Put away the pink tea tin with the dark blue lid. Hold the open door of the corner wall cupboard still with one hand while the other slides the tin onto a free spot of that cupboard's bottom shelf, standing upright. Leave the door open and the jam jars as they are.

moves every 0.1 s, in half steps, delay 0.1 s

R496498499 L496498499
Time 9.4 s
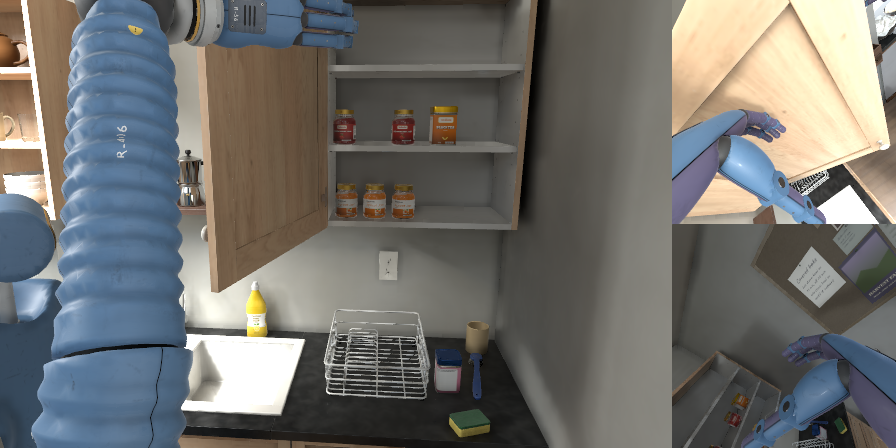C513 R487468418523491597597510478116t515473639i523611642m506611642r489611637e459577312 L429454526500600500400500509116t515527639i523389642m506389642r489389637e361507569

L496510505502496501500t500497501i500504500m500504500r500504500
L494530517506490502500t500495502i500503501m500502500r500505500
L493548532508482503500t500480506i499512502m500506501
L493562544509478503500t500499501i500502500m500502500
L495578551511474504500e459536545
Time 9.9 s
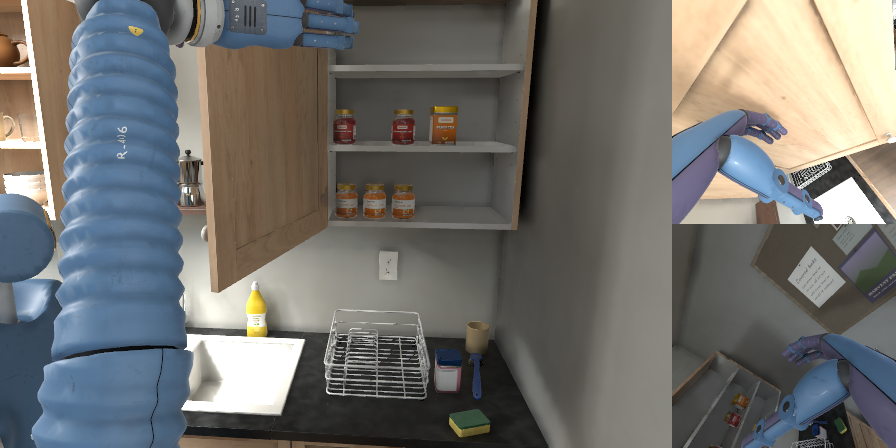C513 R487469417523491597597510478116t515473639i523611642m506611642r489611637e459577312 L429462531498600504400498499103t515514643i522398644m506394643r489393637e357510573

R496496499 L499590557513470507500e449536541
L503596558514468509500e451534536
L507598558515468512500e455532531
L511600559512470513500e460532528
L511600559513472511500e466534530
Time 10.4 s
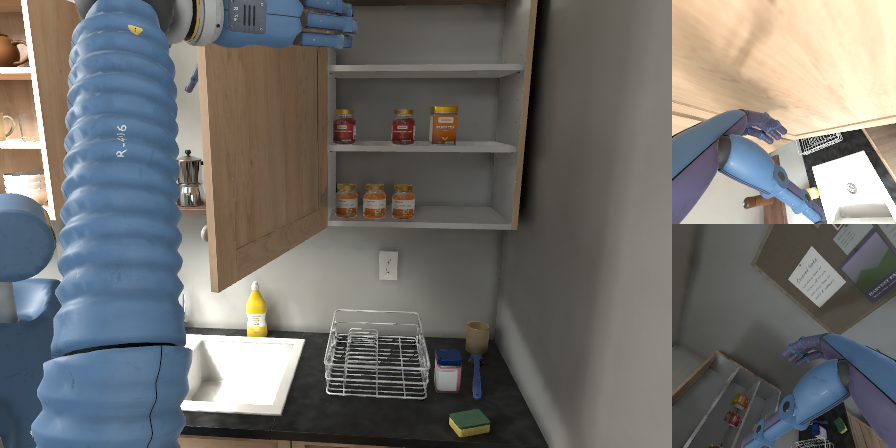C513 R487468418523491597597510478116t515473639i523611642m506611642r489611637e459577312 L429488548487598514405491470114t515523640i523394643m506394642r489393637e345519584

L510600561512474508500e475538536
L508602560513476507500e479544541
L505602559512478502500e459538526
L503602558513482500500e450538521
L496600558514484496500
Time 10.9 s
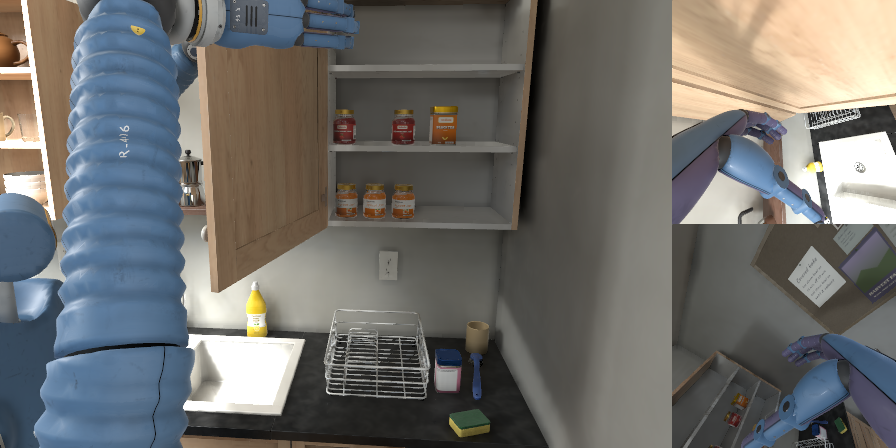C513 R487469418523491597597510478116t515473639i523611642m506611642r489611637e459577311 L432517565476595520415490448114t515523640i523394643m506394642r489393637e336530593

L497602556515486495500e458550528
L499602557515486493500e448544515
L498602554516486491500e456552523
L498602554517488489500e470566538
L498604554517490487500e475572542
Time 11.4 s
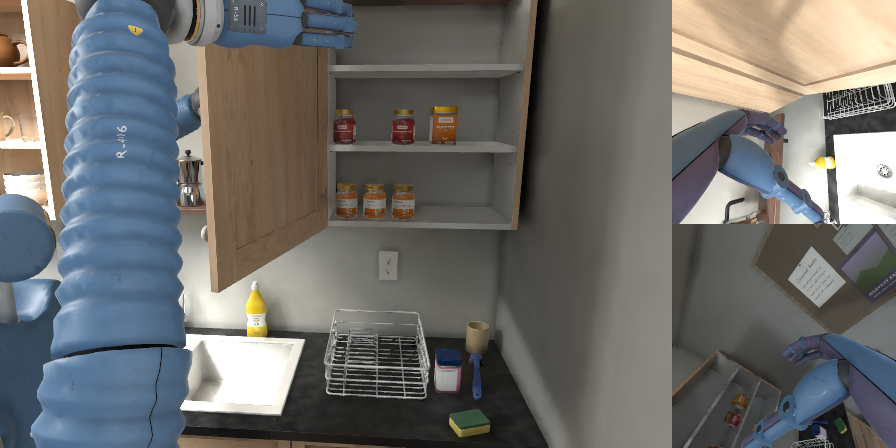C513 R487468417523491597597510478116t515473639i523611642m506611642r489611637e459577311 L432546582478593529423502437114t515523640i523394643m506394642r489393637e324543599

L500596549515492486500
L500586542515492488500
L501574532514494490500
L501560526514496490500
L501538515509496493500
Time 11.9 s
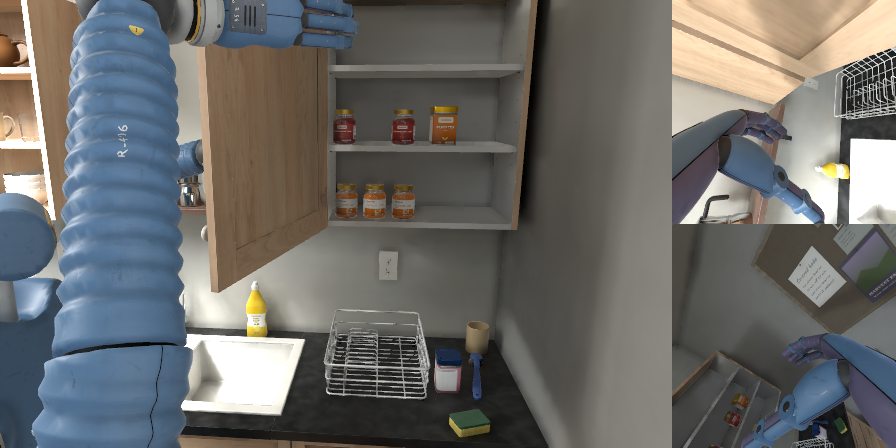C513 R487468418523491597597510478116t515473639i523611642m506611642r489611637e459577311 L434570595486590541429519433114t515523640i523394643m506394642r489393637e317560608

hold
L498498499
hold
hold
hold
hold
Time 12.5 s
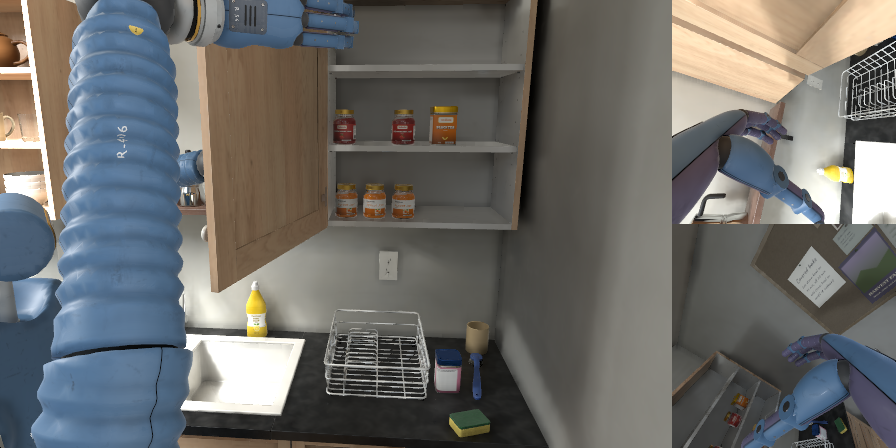C513 R487468418523491597597510478116t515473639i523611642m506611642r489611637e459577311 L434574597487589543430522432114t515523640i523394643m506394642r489393637e316563609

L493492495
hold
hold
hold
hold
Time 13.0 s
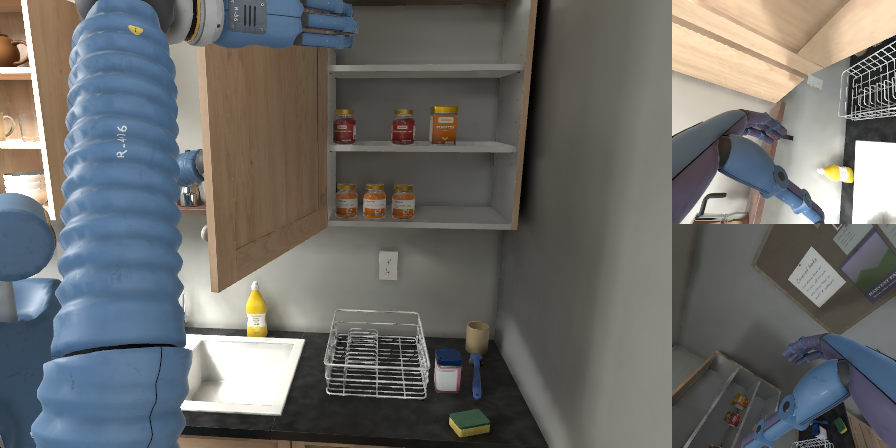C513 R487468418523491597597510478116t515473639i523611642m506611642r489611637e459577311 L434573597487589543430522432114t515523640i523394643m506394642r489393637e315563608

hold
hold
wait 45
Rt500503501i500497500m500497500r500497500 L504518506503502499500
Rt500506502i500493500m500493500r500493500 L514544515506502496500
Rt500508502i500491500m500491500r500491500 L524566523508502494500
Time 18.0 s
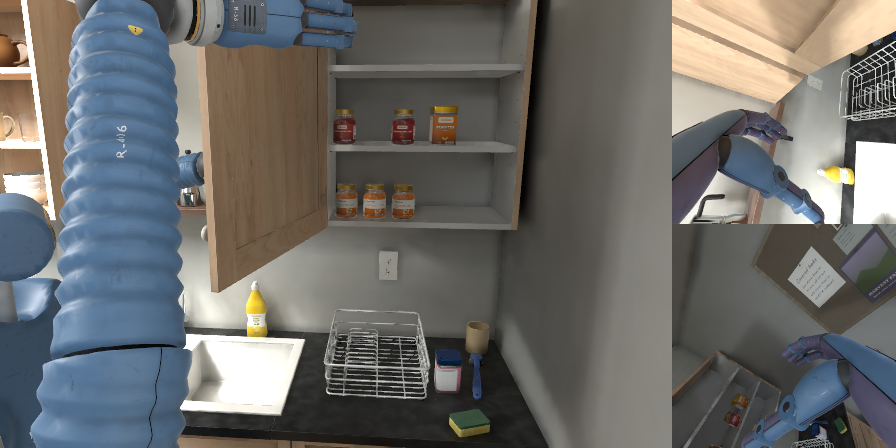C513 R487468417523491597597510478116t515475640i523608642m506609642r489609637e459577311 L435576598488589544430524433114t515523640i523394643m506394642r489393637e315563609

Rt500509501i500490500m500490500r500490500 L529580525509504493500
Rt500509502i500490500m500490500r500490500 L534592529512504489500
Rt500508502i500490500m500490500r500490500 L540600531515504486500
Rt500511500i500490500m500490500r500490500 L545604529515502486500
Rt500508499i500490500m500489500r500490500 L548604526518502485500
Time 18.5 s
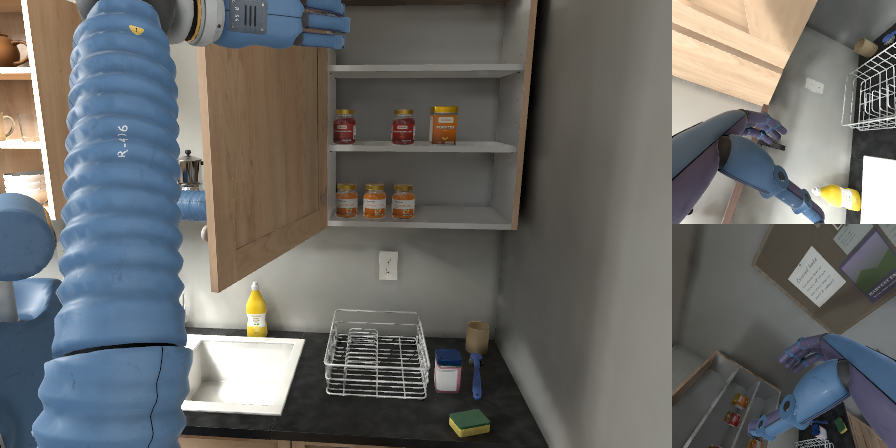C513 R487468418523491597597510478088t515489643i523592642m506592642r490593637e459577311 L445601607497584554431537438114t515523640i523394642m506394642r489393637e316572613

Rt500505499i500490500m500489500r500490500 L557602524520502486500
Rt500504501i500495500m500495500r500495500 L566596523520500486500
Rt500506498i500497500m500497500r500497500 L577588521520498486500
R494498498t500507499 L588576521519496488500
R487496500t500498499i500498500 L600560516519494490500
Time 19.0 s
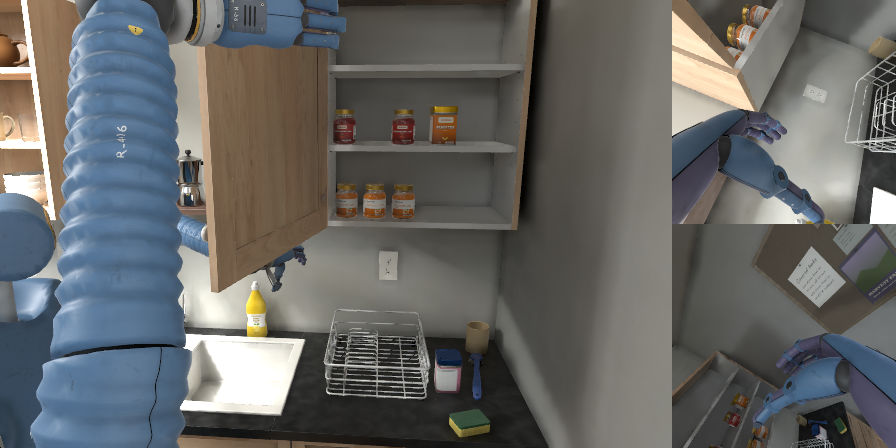C513 R487468418523491597597510478067t515499643i523581642m506581642r490582637e459577311 L464627615506574567437555446114t515523640i523394642m506394642r489393637e334577622

R480496503t500506501i500494499m500497499r500499500 L609546511518492491500
R471496505499502497500t500502500i500499500m500499500 L614534507515492495500
R466498507t500504501i500499500m500499500 L618524503511492498500
R459498513498502499500i500503500m500501500 L616514501509490499500
R457498519498502499500i500502500m500501500 L615510498506490500500
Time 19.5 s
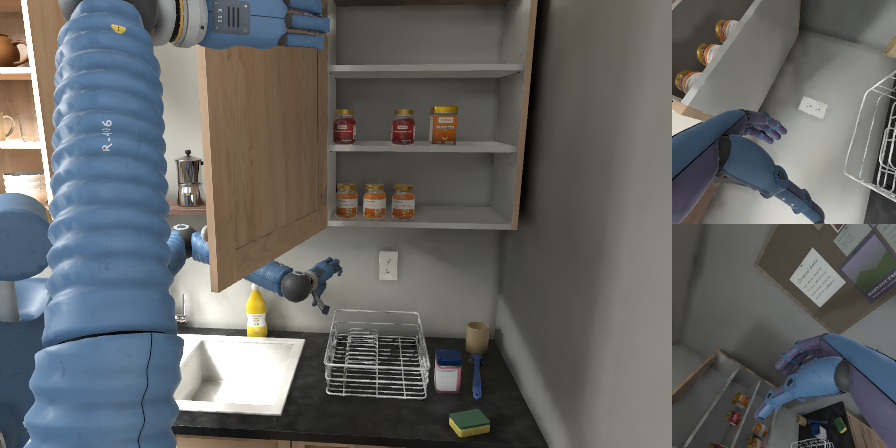C513 R481469420524492597597509477061t515503643i523578642m506579642r490581637e459576311 L495638618504564577444565449114t515523640i523394642m506394642r489393637e372602632

R455496524496502499500 L616506496504490501500
R452496528t500499499 L618504497501490503500
R449496531497500497500 L620502496497488503500e637618449
R446498534497500497500 L623500493494484504500e644596434
R439500529496500499500 L625498487489482507500e649576421
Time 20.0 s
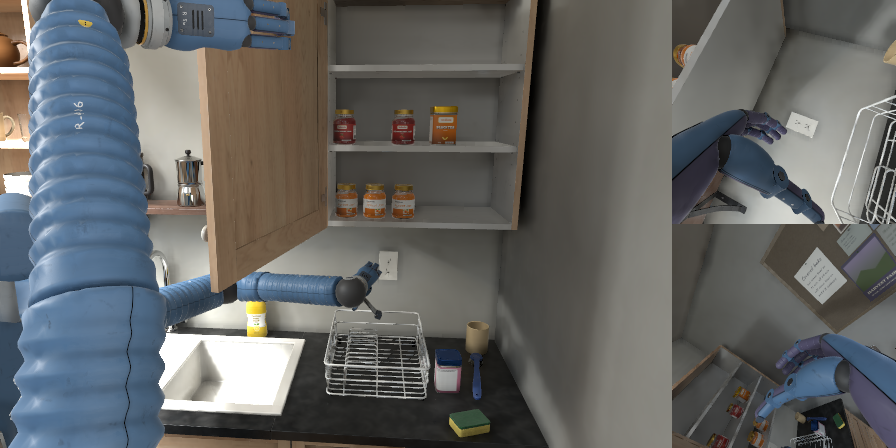C513 R470469428525494597597507476061t515504643i523580642m506580642r490581637e458569314 L527641618493565576448563441114t515523640i523394642m506394642r489393637e407638625

R436498524 L625498487483480507500e651552409
R433500521496500499500 L617500486478476507500e645530403
R433502521 L605500484476474507500e639516396
R445502519499500497500 L581492482480478503500e619544385
R460500518499502497500 L547496487484484503500e591572386
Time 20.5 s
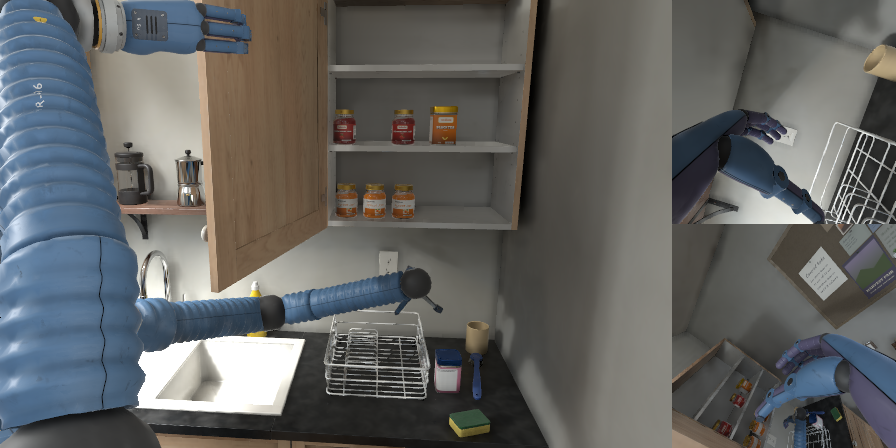C513 R454470435525496597597506475061t515504643i523580642m506580642r490581637e455561317 L558643614472576558460546421114t515523640i523394642m506394642r489393637e447651601

R469498517498502499500 L528506493486486504500e566558403
R471500517498502499500 L522504497489486502500e557532416
R466500524498502499500 L526502492487484502500e568518403
R461500533497504497500 L532510482480478503500e580510376
R463500540497506497500 L538524471477474505500e585492362
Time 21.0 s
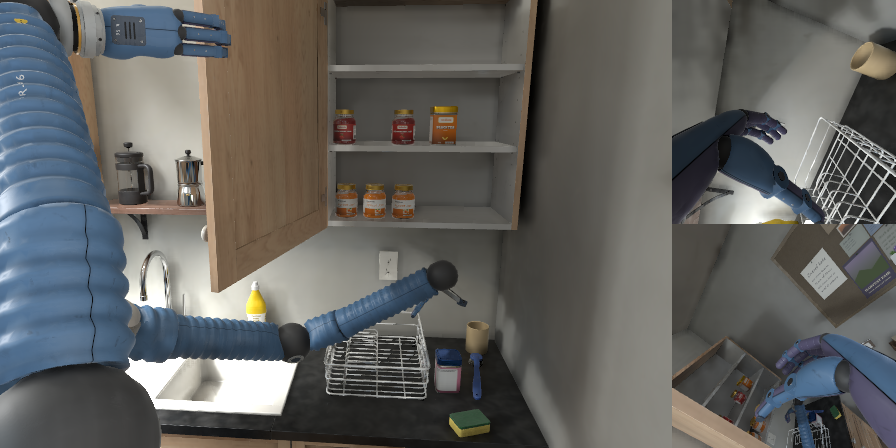C513 R446470442527498596596504473061t515504643i523580642m506580642r490581637e453555320 L566646610462583540472532409114t515523640i523394642m506394642r489393637e467663574

R466500543497506497500 L542542460478472503500e576476370
R468500544 L545560450485478499500e560478385
R470500542499504497500 L548570449498492495500e534498415
R476498538499504497500 L550570456509504493500e514512443
R478498532498504499500 L544562465515512493500
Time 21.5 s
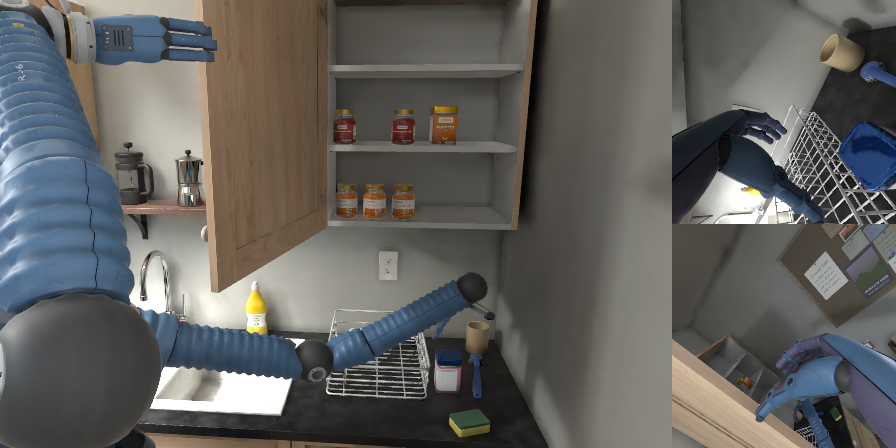C513 R439471454532499595595501468061t515504643i523580642m506580642r490581637e451545329 L579662598457587522488519403114t515523640i523394642m506394642r489393637e483661544

R483498524498504499500 L539550474517514493500
R486498516 L530538481515512493500
R490498509 L519522488510508495500
R495498502 L509508493
L501498496501502498500
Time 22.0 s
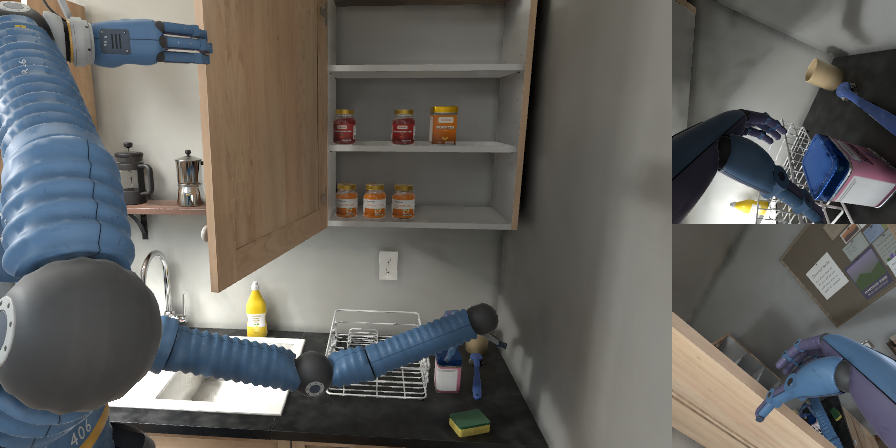C513 R436471460534500594594500466061t515504643i523580642m506580642r490581637e449540334 L588674593463586536480531407114t515523640i523394642m506394642r489393637e483667537

hold
hold
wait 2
R493496495
R492494493 L496492499
L496492499
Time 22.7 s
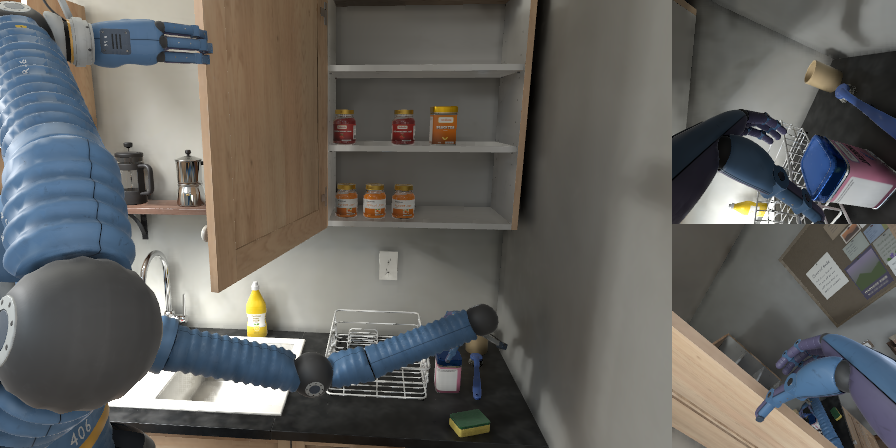C513 R436471460534500594594500466061t515504643i523580642m506580642r490581637e449540334 L588674593464586536480531407114t515523640i523394642m506394642r489393637e483667537

hold
hold
hold
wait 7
R502498513t499503500i500497500m500497500r500497500 L498520499t500486501i500502500m500503500r500503500
R508498531t499505500i500495500m500495500r500495500e506496519 L498546499500498500500t500483502i500504500m500505500r500505500
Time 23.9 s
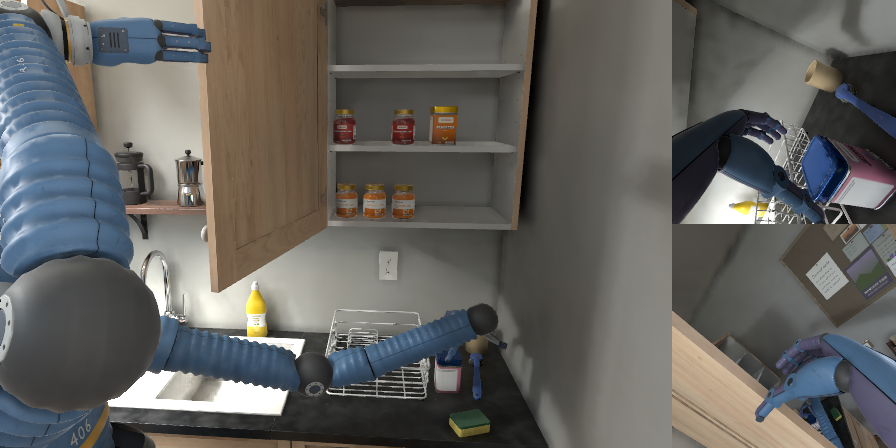C513 R435471460534500594594500466061t515504643i523580642m506580642r490581637e449539334 L588674593464586536480531407113t515522640i523394642m506394642r489394637e483667537

R514498545498502499500t500505500i500495500m500495500r500495500 L500566500t500486501i500504500m500505500r500505500
R514496550t500505500i500495500m500495500r500495500 L500568500503498499500i500504500m500505500r500505500
R511496546501500498500t500505500i500495500m500495500r500495500 L498568499503498499500t501501500i500504500m500505500r500505500
R511496540t500505500i500495500m500495500r500495500 L499560497t500505498i500499500m500505500r500505500
R509496529t500505500i500495500m500495500r500495500 L499542496t500499501i500502500m500501500r500501500
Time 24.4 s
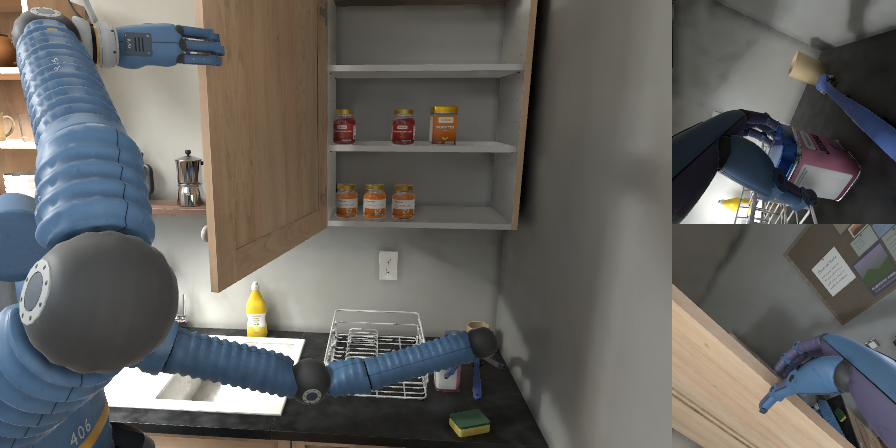C513 R440471473534500594594500466041t515515644i523571642m506571642r490572637e450537342 L589693594463586537482532407091t515507643i523400642m506402642r489401637e481671536

R505498517t500505500i500495500m500495500r500495500 L499528496t500484505i500509501m500503500r500503500
R500498506t499500500i500495500m500495500r500495500 L497512497t501472505i499517501m500506500r500504500
Rt500498500i500495500m500495500r500495500 Lt500482503i500513502m500505500
Rt500501500i500499500m500501500r500495500 Lt502487501i500510501m500501500
Rt500510500i500498499m500500499r500496500 Lt503486502i500510502r500501500
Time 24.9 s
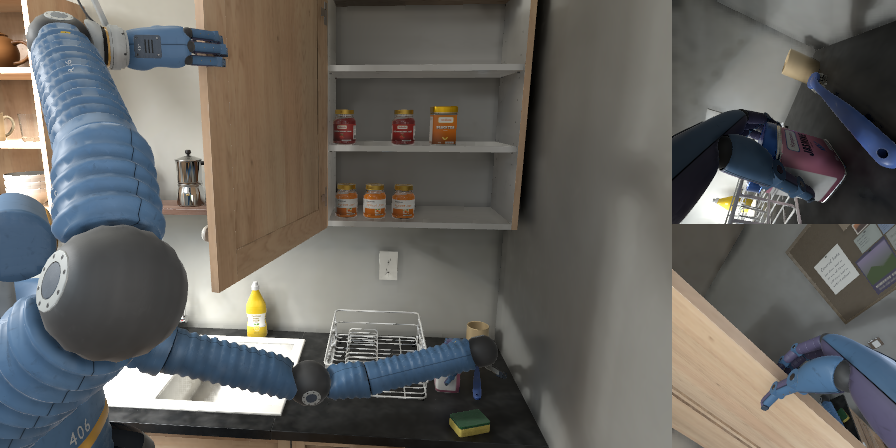C513 R441471476534500594594500466031t515517644i523563642m506563642r490564637e452536347 L590697593464586536482532407081t513501646i522402642m506408642r489405637e481672535

Rt501522500i499493497m500497498 Lt503485502
Rt502531498i498486495m500493497r500496498 Lt503483502i500511502m500501500r500502500
Rt502528498i498485495m500493498r500493498 L494506500t503483502i500513502
R497496497500500500500t502527497i498482494m500490497r500493497 Lt504481502
Lt504480502i499514501
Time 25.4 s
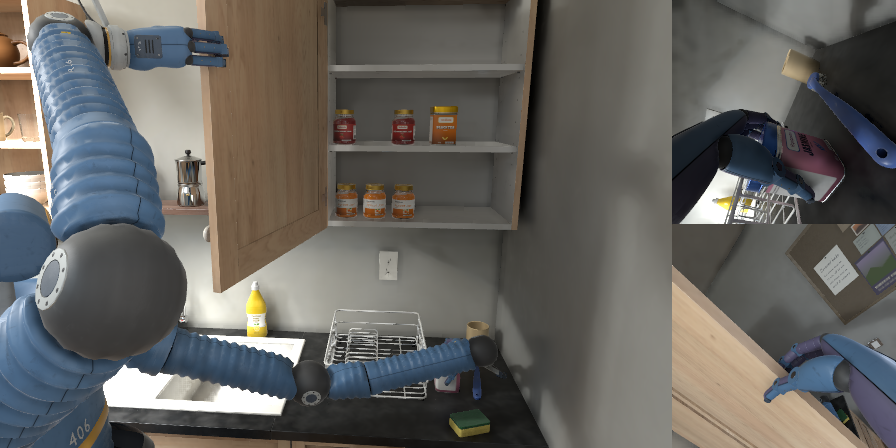C513 R441471476535500594594499465020t515529646i523564642m506564641r489564638e451536347 L590697593465586536482532407082t513501646i522401642m506408642r489405637e481672535

Lt504478502i499515501m500502499
L496504501
L496490501t504475503m500502500r500503500
L494470500
L494442500
L494416498t501479502m500504500r500504500
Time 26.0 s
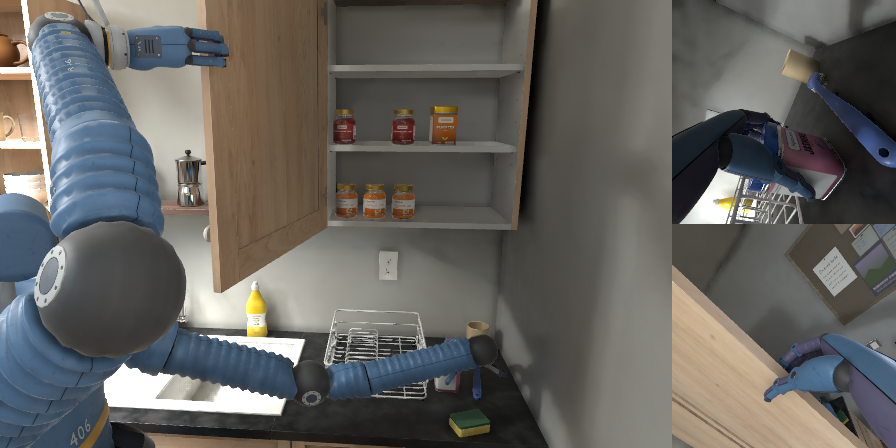C513 R442471476536500593593499464019t515529646i523563642m506564641r489563637e451535347 L590696593464586536482532407079t516499646i522404641m506407642r489405637e481672535

L496396494500502500500
L494388487500504500500
L492386480500508500500
L492386476500512500500
L491386471500516500500
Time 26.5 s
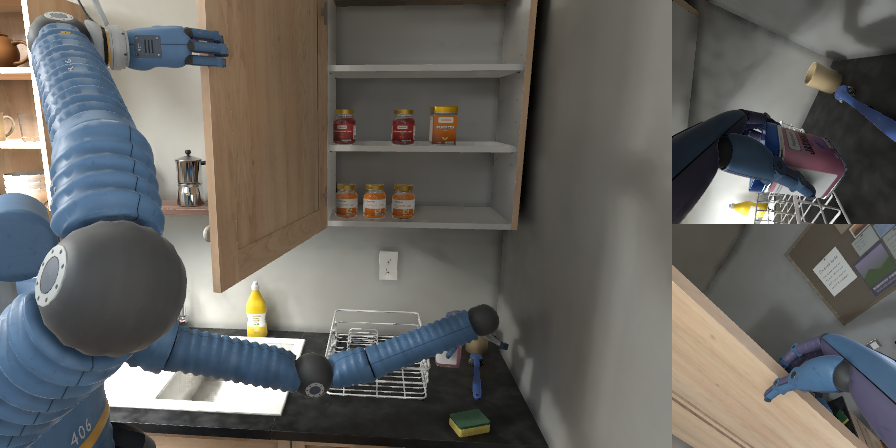C513 R442471476536500593593499464019t515529646i523563642m506564641r489564637e451535347 L589671592465586537479532408078t516499646i522404641m506407642r489405637e483667537

L489388466502518501500
L486390461501518503500t499479502m500504499r500503500
L487390459499520502500
L487390459500522500500
L486390461500522500500
